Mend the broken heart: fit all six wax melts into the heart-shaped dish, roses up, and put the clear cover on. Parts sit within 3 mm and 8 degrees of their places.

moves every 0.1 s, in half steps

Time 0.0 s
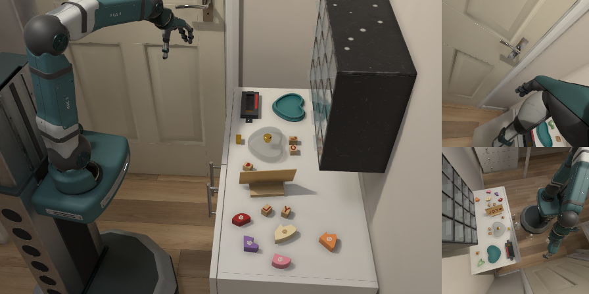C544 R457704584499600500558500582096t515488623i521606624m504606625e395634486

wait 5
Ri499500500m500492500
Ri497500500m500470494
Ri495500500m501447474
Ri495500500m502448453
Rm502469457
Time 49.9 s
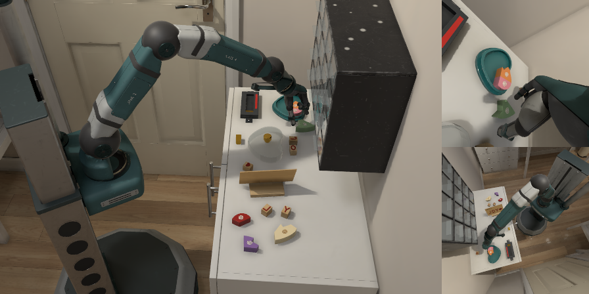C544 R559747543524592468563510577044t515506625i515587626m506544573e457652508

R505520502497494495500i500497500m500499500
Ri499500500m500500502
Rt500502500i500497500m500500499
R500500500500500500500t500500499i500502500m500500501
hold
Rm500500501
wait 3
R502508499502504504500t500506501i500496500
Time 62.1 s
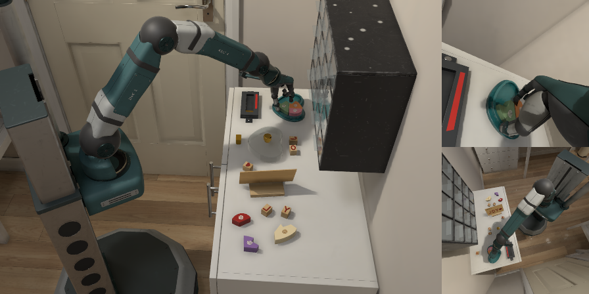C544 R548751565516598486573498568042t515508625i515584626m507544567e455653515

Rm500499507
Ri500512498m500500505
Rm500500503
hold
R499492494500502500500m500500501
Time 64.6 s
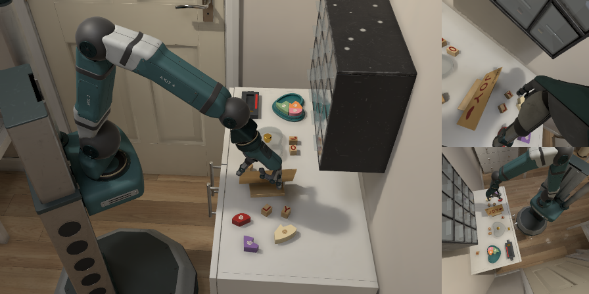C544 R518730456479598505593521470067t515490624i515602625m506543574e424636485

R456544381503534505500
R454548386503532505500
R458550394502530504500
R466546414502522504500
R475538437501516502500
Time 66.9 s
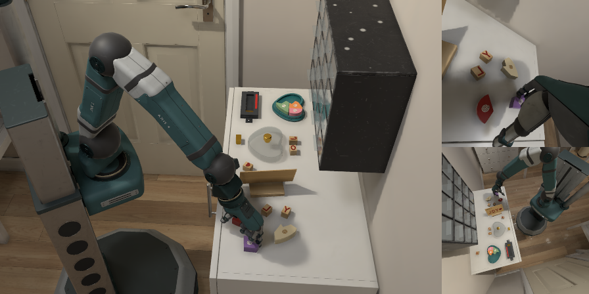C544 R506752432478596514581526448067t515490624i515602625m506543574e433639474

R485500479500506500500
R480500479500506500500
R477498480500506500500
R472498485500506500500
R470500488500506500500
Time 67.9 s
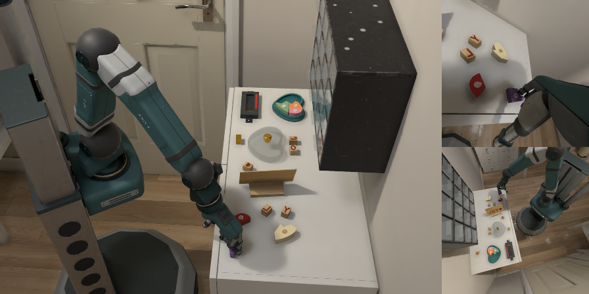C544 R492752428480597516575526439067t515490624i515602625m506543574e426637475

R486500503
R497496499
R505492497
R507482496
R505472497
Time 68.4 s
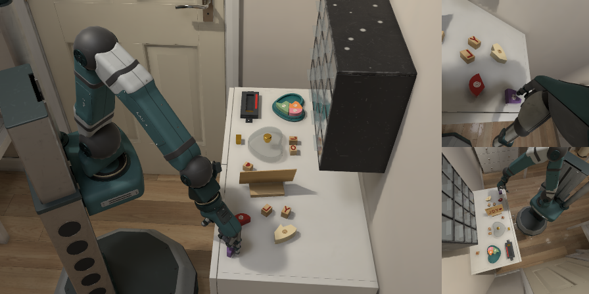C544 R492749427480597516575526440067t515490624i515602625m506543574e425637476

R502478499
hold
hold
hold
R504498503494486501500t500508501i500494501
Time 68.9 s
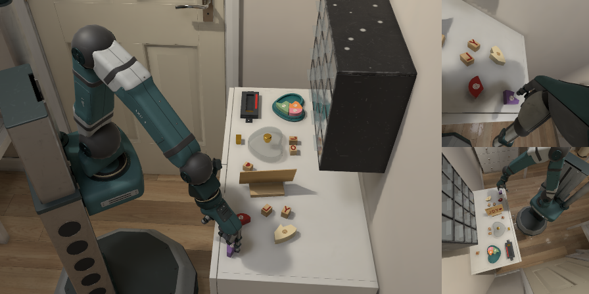C544 R493747427480597516576526440067t515491624i515602625m506543574e424636477

R509498504487472500500t500515501i500488501
R516496505475454499500i500488500
R519496506466438499500t500511500i500491500
R520498508460430500500t500501500
R520504508456432502500t500505500i500496500m500500499
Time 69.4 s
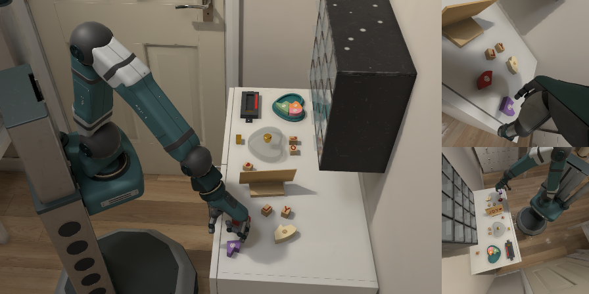C544 R497747427481595477597514480044t515506625i515587626m506543574e422636480

R518508509458436501500t500504500m499500500
R515512508461444502500t500503500i500497500
R512510505470460502500t500499500i500501500
R509508504480476501500t500502500i500496500m500500499
R504504503491488500500i500498500m501500500
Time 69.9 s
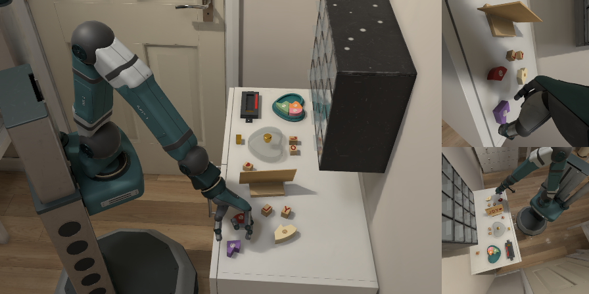C544 R501749427495584447598515514039t515509625i515584626m506543574e423636481

hold
hold
Rt500502500i500496500
Rt500499500i500500499
Rt500504500i500496500m500500499
Rt500499500i500502500m499500500
hold
Rt500498500m500500501
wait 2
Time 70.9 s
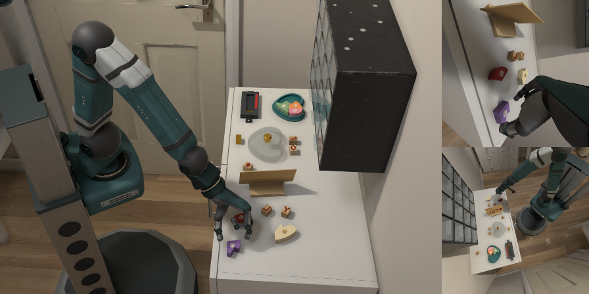C544 R501749427495584446598515515037t515511625i515582626m506543574e423636481

R504508498503504501500t500505500i500495500
R504518496506506499500
R503526496504506500500i500495500
R502526499t500504500i500495500
R500522500t500504500i500495500
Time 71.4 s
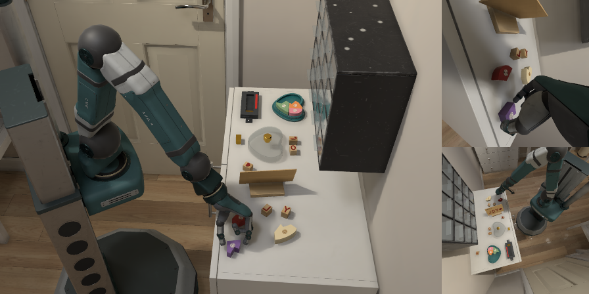C544 R501754427493586449598515512028t515517625i515575626m506543575e427637478

R500514500t500504500i500494500
R500508500t500504500i500494500
Rt500505500i500494500
Rt500505500i500494500
Rt500502499i500498499
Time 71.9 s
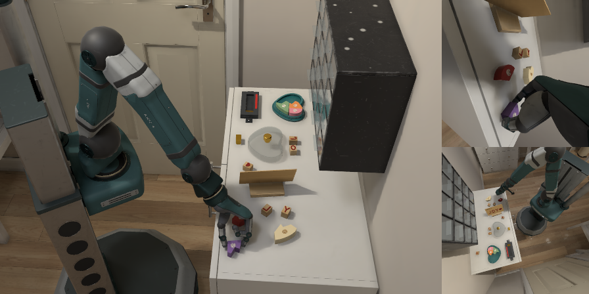C544 R501755427493586449598515512021t515521625i515570626m506543575e428637477

Rt500502499i500497499m500500498
hold
R500500500500502500500m500500498
R501500497507508501500m500500498
R503498496516518501500
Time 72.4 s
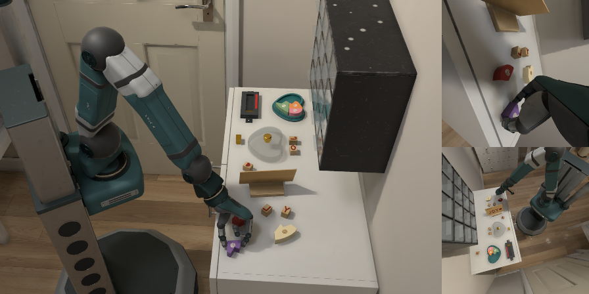C544 R501756427491588453599515508021t515520624i515569625m506543572e429637477

R504498494525530501500
R504498491531540500500
R506498490532546497500
R504498491530548494500
R502500490528548493500
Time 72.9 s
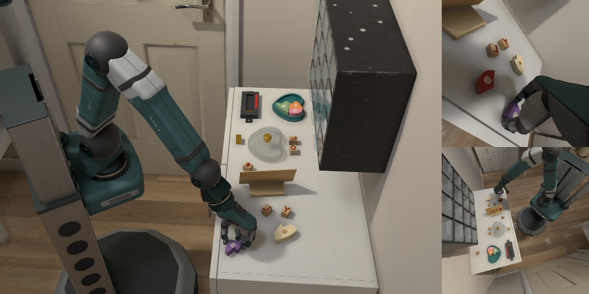C544 R502755426481597484595515473021t515520624i515569625m507543571e431638474

R502500490525550492500
R502500490524550490500
R499500489521550487500
R497500490520550486500
R496500491519550484500
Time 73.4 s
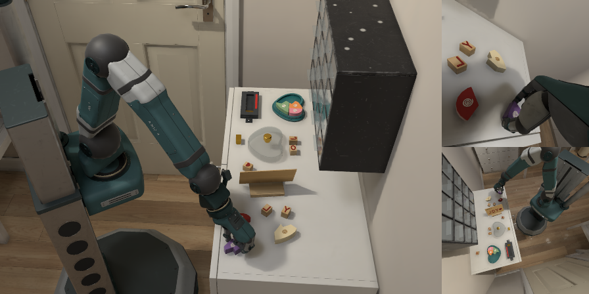C544 R503755424491599512575515436021t515520624i515569625m507543571e432639472

R496500491518550482500
R496500493517550480500
R493502495516550479500
R492502493515548477500
R491502496513546473500
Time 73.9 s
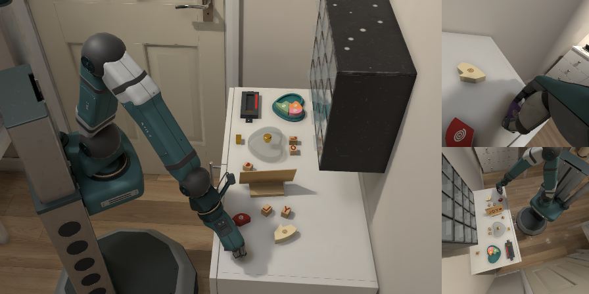C544 R502755423520595525542515411021t515520624i515569625m507543571e430638473

R491502496512546470500
R492502497511542468500
R492504497509538469500
R493504499505526475500
R495502498503516483500
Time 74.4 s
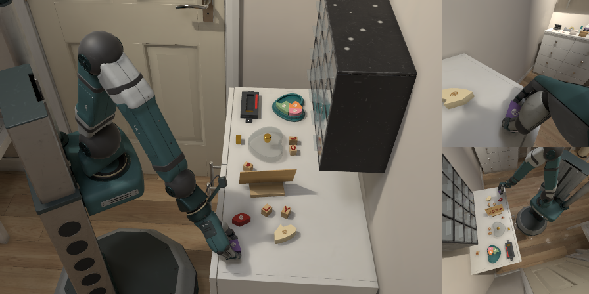C544 R502756423551583521515515402021t515520624i515569625m507543571e428638473

hold
R500502500501502497500
hold
hold
R500500500t500502500i500499500
R500498500t500501500
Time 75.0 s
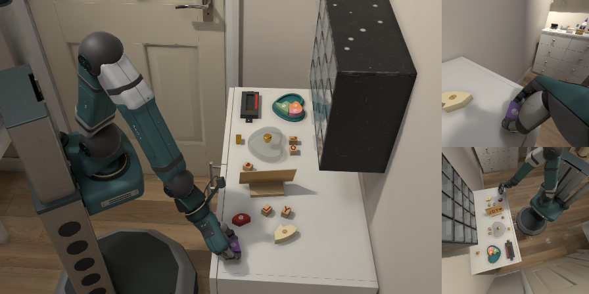C544 R502756423554582520513515402021t515520624i515569625m507543571e428638473

R500490500t500499500i500501500
R500482500498498501500t500496500i500503500
R497472499491490504500t500494500i500505500
R496468500485480510500t500492500i500511500m500500501
R493478499477470516500t500495500i500509500m500500502
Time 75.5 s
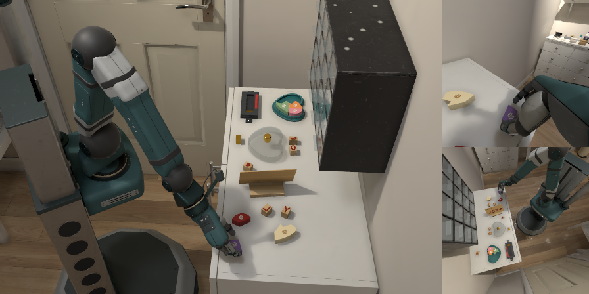C544 R501750422547586518523508403031t515514624i515577626m506543572e424636477

R493490499473466518500
R496498500478474513500m500500502
R496500500486484507500
R498500501493492504500
R500500500
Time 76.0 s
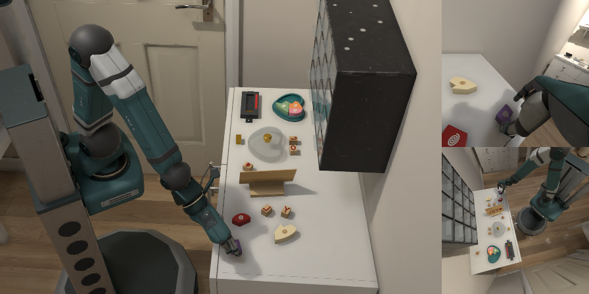C544 R499749422537592512539496408035t515512624i515581625m506543574e422636478

hold
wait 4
R508504503500498500500t500503500i500498500
R513510504m500500499
R513518504500498500500m500501500
R508520503t500502500i500498500m500500499
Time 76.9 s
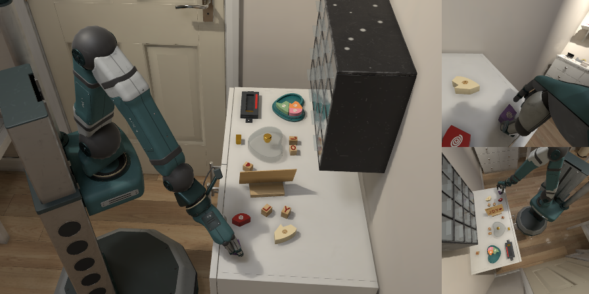C544 R501752423537592513541497409032t515515624i515579625m506543573e425637476

R504518503i500498500m500500501
R501512502i500498500m500500499
R500506500i500499500m500500501
Ri500501500
R500500500500500500500i500501500
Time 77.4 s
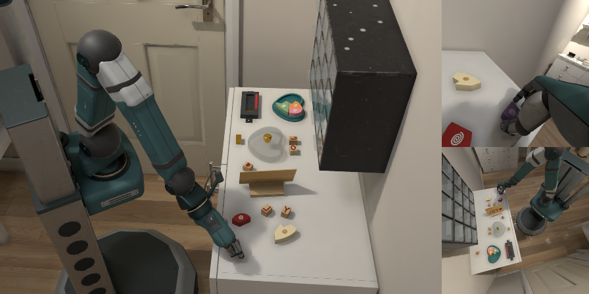C544 R502754423537592513541497409030t515516624i515578625m506543574e427637474

hold
Rt500505500i500495500
hold
Rt500505500i500495500
Rt500504500i500494500
Rt500504500
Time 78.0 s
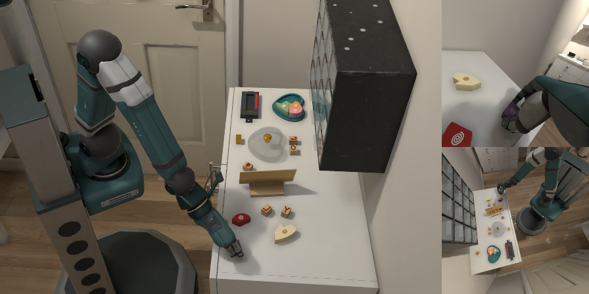C544 R502754423537592513541497409022t515521624i515572626m507543574e427637474

Rt500501500i500499500
Rt501503499i501496499m500500499
Rt501506499i501493499m500500497
hold
Rt500507499i500493499m500500497
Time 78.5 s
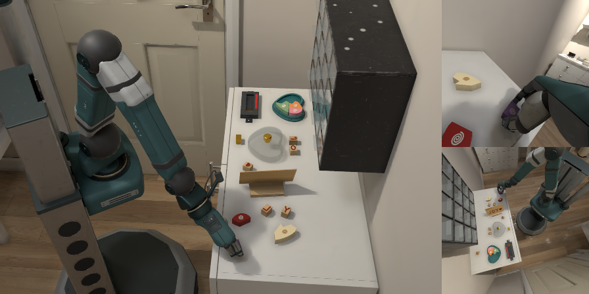C544 R502754423537592513541497409020t515521624i515570626m507544572e427637474

Rt500508499m500500497
Rm500500497
Rm500500497
R500498500
R500492500t501507499i501493499m500500497
R502482504
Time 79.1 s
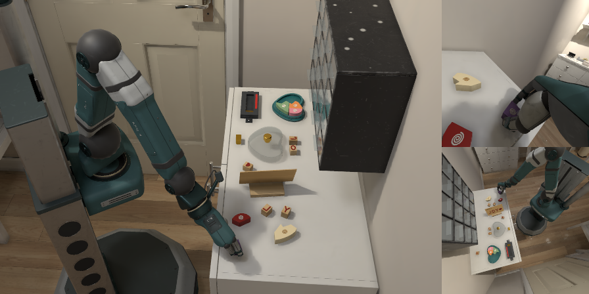C544 R502754423537592513541497409020t515522624i515570626m507544567e426637475

R514464515500494500500
R529446530500490500500m500501498
R545430549501484502500
R555422564501478502500
R560424579501476502500
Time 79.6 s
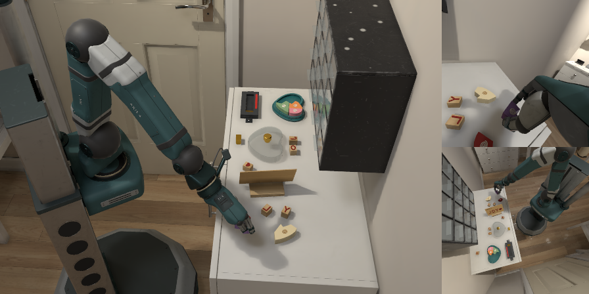C544 R510739432534592517551497414020t515522624i515570626m507545564e419635483

R559434591502474499500
R557450604502472499500
R551464615502472499500
R548478622502472499500
R543486626502472499500
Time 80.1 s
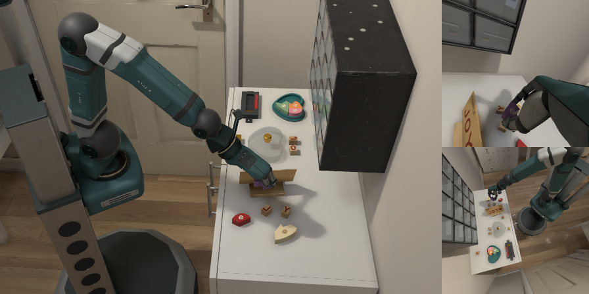C544 R523726459529592525570497429020t515522624i515570626m507545564e414634488

R540494630504470498500
R537498631504472498500
R534502631504472500500
R531508632504472500500
R531510632504472498500
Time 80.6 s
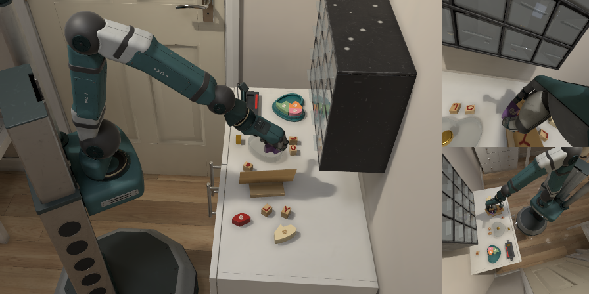C544 R532726491522592534586498449020t515522624i515570626m507545564e418634490

R528512631504474498500
R528512631504474498500
R528514631504476500500
R531516632503476501500
R532518630502476499500
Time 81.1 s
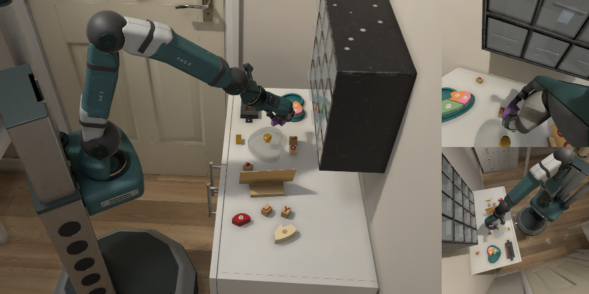C544 R539729524513591539595499470020t515522624i515570626m507545564e430637495

R532518630502478499500
R533520629502480499500
R537524627501480497500
R542528620501480497500
R548536608498482496500
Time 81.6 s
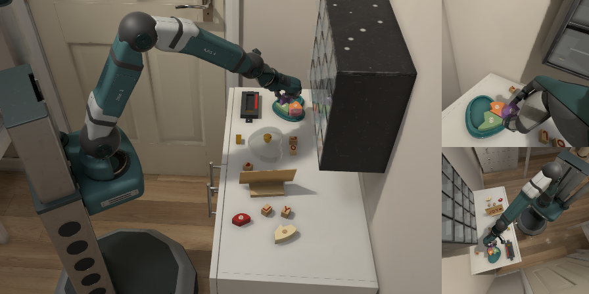C544 R549734556506591541599499489020t515522624i515570626m507545564e446644506

R553544592496484497500
R546542569496486497500
R532536546496490497500
R517526525
R507518510
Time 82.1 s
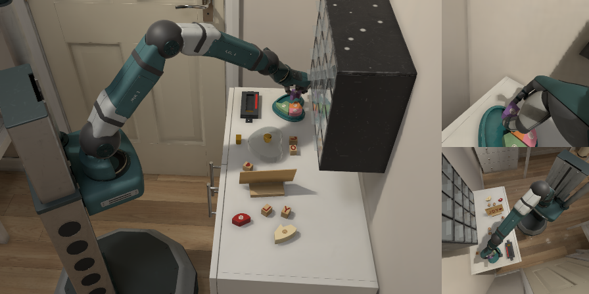C544 R559744572503592538600497500020t515522624i515570626m507545564e459655515

R504510503
hold
hold
hold
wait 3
R496504500505504502500
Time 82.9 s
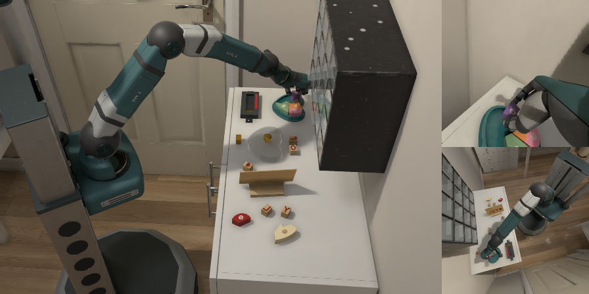C544 R559745572503592538600497500020t515522624i515570626m507545564e459656515

R494510501508508503500
R496512500506506504500
R499514498
R499516498
R498516496500500500500
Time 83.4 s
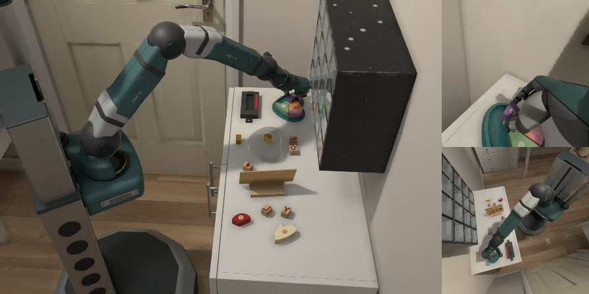C544 R558748572503591542600499495020t515522624i515570626m507545564e460657516

R499514498
R502514499
R502512499
R502510499
hold
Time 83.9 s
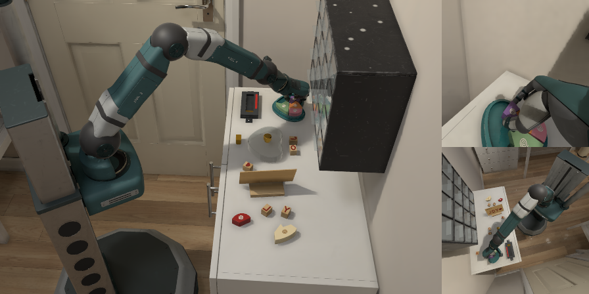C544 R559752572503591542600499495020t515522624i515570626m507545564e461658516

hold
hold
Rt502505499i501494498
R500498500t500502500i500498500
R500496500t500499500i500501500
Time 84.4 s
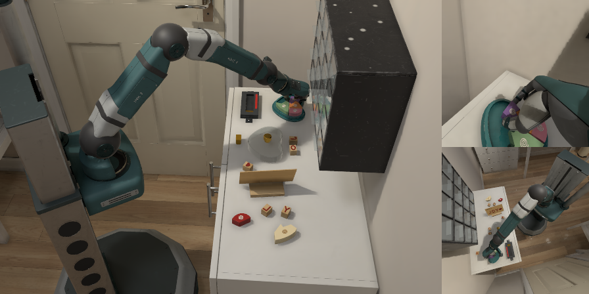C544 R559752572503591542600499495021t515522624i515570626m507545564e461658516

R499494498t499497500i500504500
R498490496t500495500i500505500
R496484488498500501500t500491500i500509500m500499504
R485480461496500500500t500495500i500506500m500500506
R469478430491500500500m500500506
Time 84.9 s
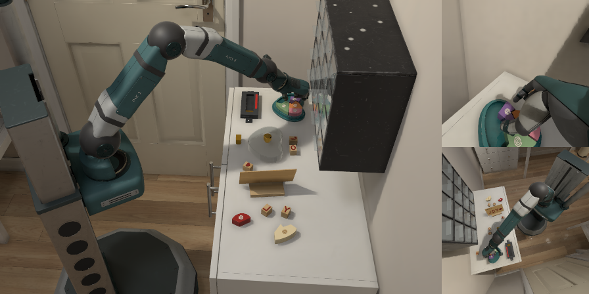C544 R557749568503592540600498495032t515514625i515579626m507544567e459655514

R460474406487502502500m500500506
R453476394487502504500t498502500
R451478388487504506500t495502500
R450472391489506505500t499501500m500500501
R450470391492510506500
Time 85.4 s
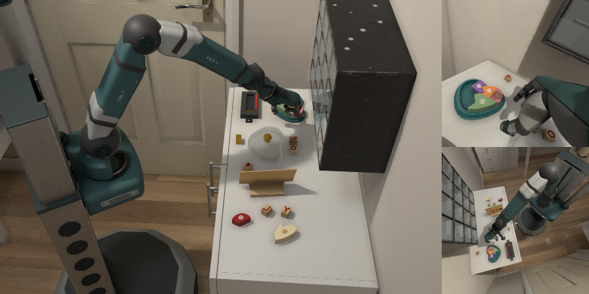C544 R545742541503595531600500491032t515515625i515579626m507544573e445643502

R449468389492512506500
R449468389491512509500
R449468389491512509500
R449466389493514508500
R449466389494518510500
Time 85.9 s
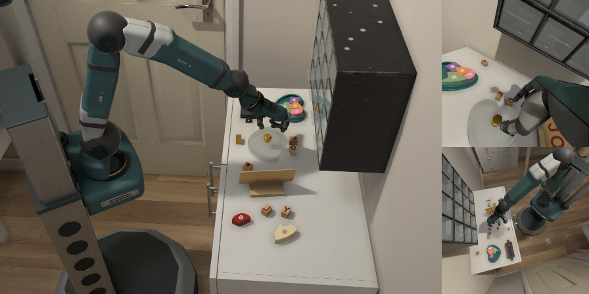C544 R531733513500597525598505480032t515515625i515579626m507544574e427636493

R450470387496520509500
R451474386496520509500
R450478382496522509500
R449486380497526508500
R451496379497528508500
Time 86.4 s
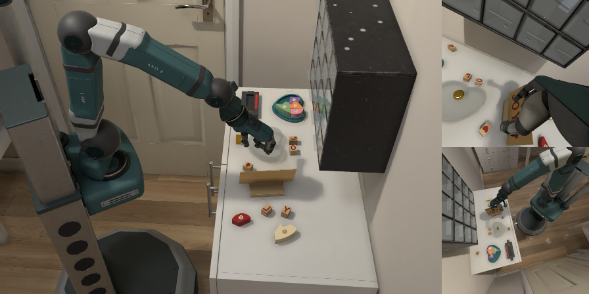C544 R518727484498597523591511460032t515515625i515579626m507544574e412634490

R454508378499530507500
R460528379500532504500
R466548383501532502500
R470564392500532500500
R475570401501530497500
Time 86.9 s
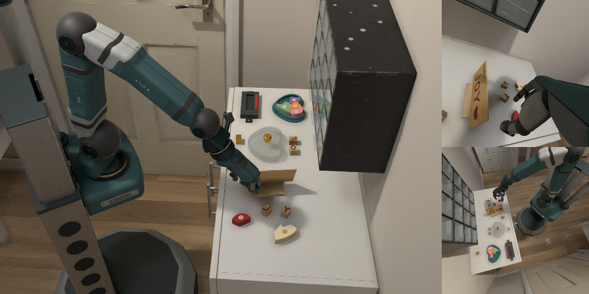C544 R508736456502597524576514436032t515515625i515579626m507544574e414634488

R481564422501524497500
R486554445500516500500
R490538467
R495522485
R497510495
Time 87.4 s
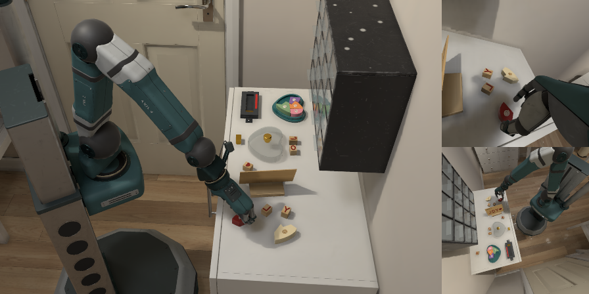C544 R506748445506597524567514427032t515515625i515579626m507544574e423635482

hold
hold
hold
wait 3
R499508503499500498500t500505500i500495500
R501518506
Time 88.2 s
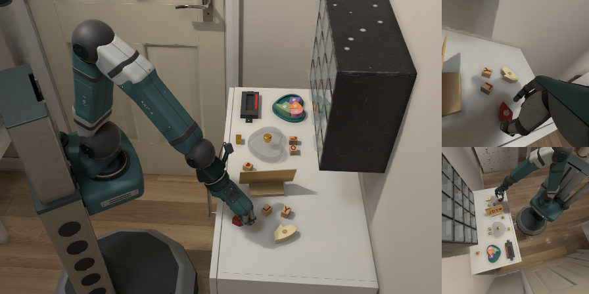C544 R506749444506597523567513427031t515515625i515579626m507544574e423636482

R503524505500498500500i500494500
R501526502t500504500i500494500
R500522500t500504500i500494500
R500516500t500504500i500493500
Rt500505500i500493500
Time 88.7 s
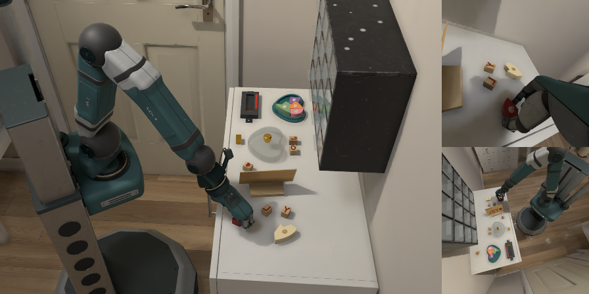C544 R506755445506597523568513428019t515522625i515569626m507544574e427637480

R500502500t500505500i500493500
Rt500505500i500493500
Rt500502499i500496499
Rm500500499
Rm500500498
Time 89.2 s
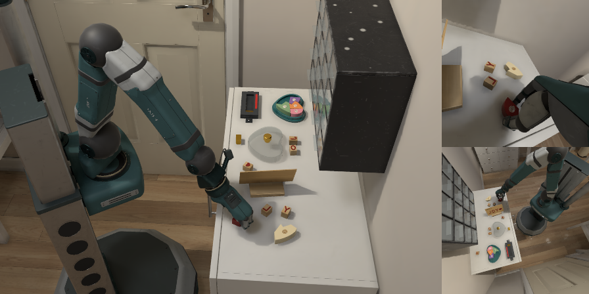C544 R506755445506597523568513428016t515523625i515565626m507544574e427637480

R500500500502502499500i500498499
R498500501504510496500
R497500499506518490500
R495502498512530483500
R493502499516538479500
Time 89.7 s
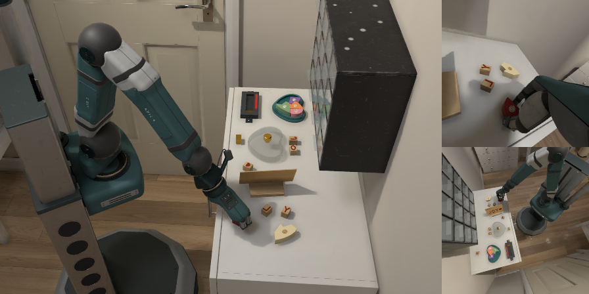C544 R506755445516595527559513420016t515523624i515565626m507544572e426636480

R491502500517540476500
R491502500514536475500
R495502498510526479500
R497502499506516486500
R498502501503508492500
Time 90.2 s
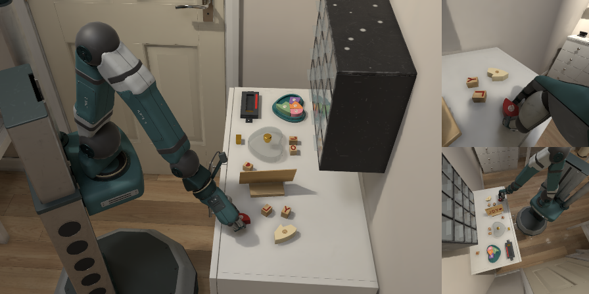C544 R505756445542586530537514408016t515523624i515565626m507544572e425636480

hold
hold
R500498500t500502500i500498500
R500496500t500501500i500499500
R500488500t500499500i500501500
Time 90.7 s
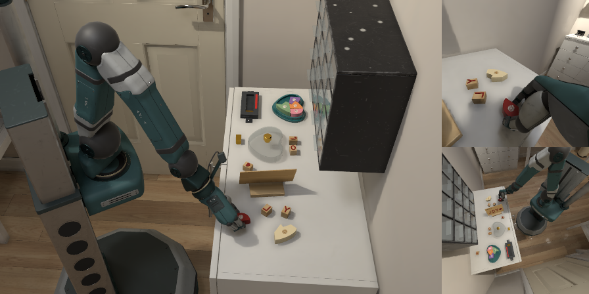C544 R505755445543585529536513408016t515523624i515565626m507544572e425636480

R500480500498496501500t500497500i500503500
R503472501487480509500t500494500i500505500
R505470502474462515500t500484500i500519500m500500501
R508476503465450520500t500488500m500500502
R507488505462444522500i500512499
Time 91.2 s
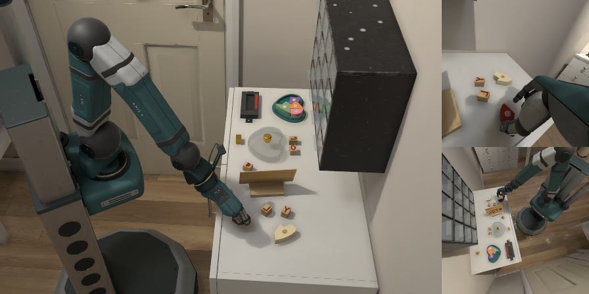C544 R505749445528593523557503418036t515511625i515581626m507544573e420635484

R508494507462444522500
R509496509461442520500
R509496509461442520500
R507500510461442520500m499500501
R504502509461442520500
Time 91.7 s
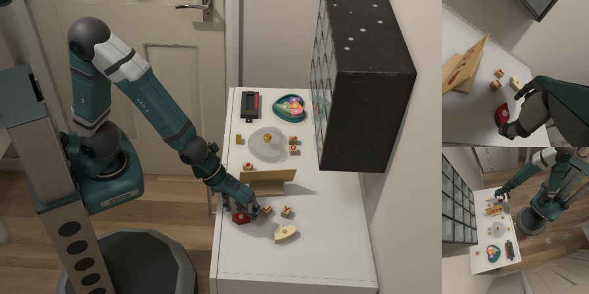C544 R506748446504600495591494460040t515509624i515584625m507544574e420635484

R503500510461442520500
R503500510462442517500t500501500
R503502510462444517500
R503504510463446516500
R502504508467452514500
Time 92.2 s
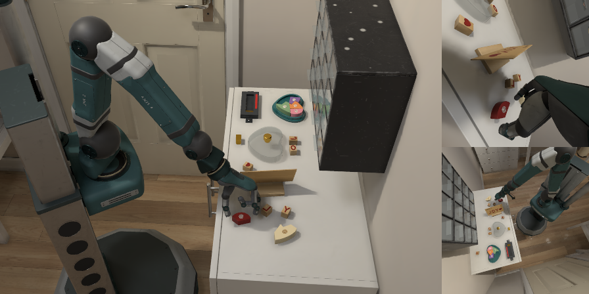C544 R507749447500592460599505512040t515509624i515584625m506544575e421635485

R501502506476464510500
R500500504485478505500
R499500503493490504500
hold
R500500500500500500500
